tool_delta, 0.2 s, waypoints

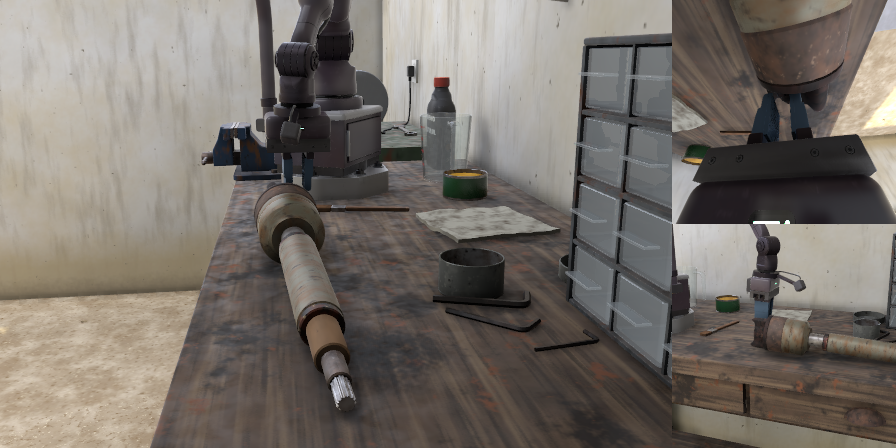R -64 189 1009, -4 100 8, -99 -2 -15, 17. Camera 1169, -1 25 97, 100 2 0

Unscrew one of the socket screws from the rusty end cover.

R499497503471499500485
